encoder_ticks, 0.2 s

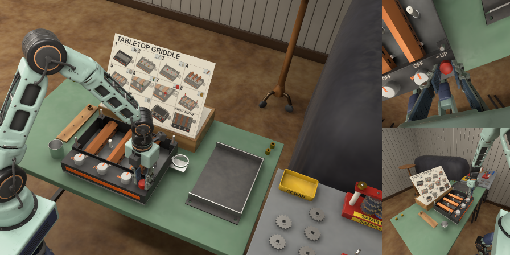R joints 17 28 -28 120 21 36 -50, 340 -270 99, 0 0 -100, -17 -99 1, 28. Torso joints 405. Base. Camera -466 -659 1241, 69 20 -70, 35 -93 8
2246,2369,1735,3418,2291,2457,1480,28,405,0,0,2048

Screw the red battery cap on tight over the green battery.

2166,2391,1639,3417,2369,2479,1742,23,404,0,0,2048
